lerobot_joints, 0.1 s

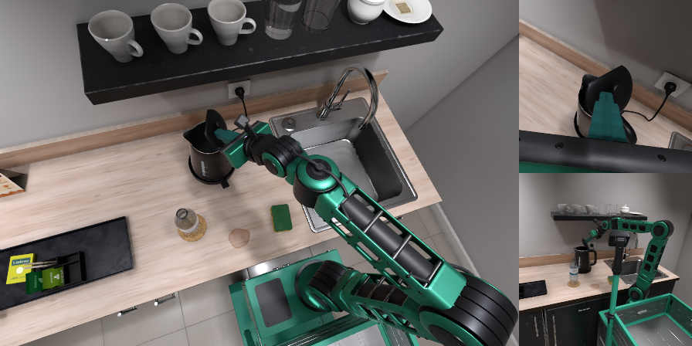R joints -31 -14 -5 115 1 28 -2, 758 169 295, 68 33 -65, 44 -90 0, 0. Camera 376 246 970, 32 -20 -92, -31 -95 10
{"j1.pos": -30.6, "j2.pos": -13.6, "j3.pos": -5.0, "j4.pos": 115.2, "j5.pos": 0.7, "j6.pos": 28.4, "j7.pos": -1.8, "grip.pos": 0}

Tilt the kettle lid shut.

{"j1.pos": -31.5, "j2.pos": -10.3, "j3.pos": -4.1, "j4.pos": 114.0, "j5.pos": 0.6, "j6.pos": 27.5, "j7.pos": -1.2, "grip.pos": 0}
